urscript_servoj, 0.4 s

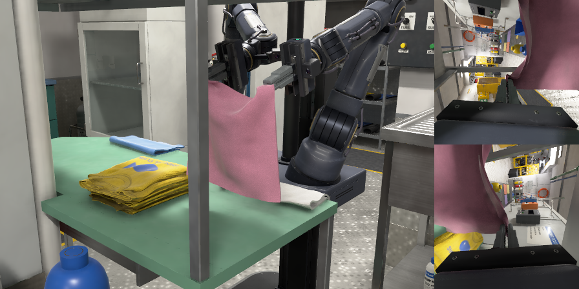R joints -80 34 -30 94 -80 49 10, 495 105 1153, 96 -1 -28, 28 0 96, 4. L joints 21 -14 16 118 47 2 -154, 498 288 1158, 96 -1 -28, -28 0 -96, 3. Torso joints 435. Base. Camera 1218 802 1267, -71 -65 -26, -67 74 0
servoj([-1.4012, 0.5928, -0.5167, 1.6443, -1.3967, 0.8598, 0.1778]) # right
rq_move(245) # right
servoj([0.3581, -0.2506, 0.2778, 2.0603, 0.8267, 0.0266, -2.6925]) # left
rq_move(249) # left
set_torso([0.435])
set_base([0.000, 0.000, 0.0000])

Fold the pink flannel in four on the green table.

servoj([-1.4397, 0.5373, -0.4965, 1.6818, -1.3502, 0.9103, 0.1365]) # right
rq_move(255) # right
servoj([0.4556, -0.3389, 0.3383, 2.0816, 0.5418, 0.1262, -2.3809]) # left
rq_move(253) # left
set_base([0.000, 0.000, -0.0001])
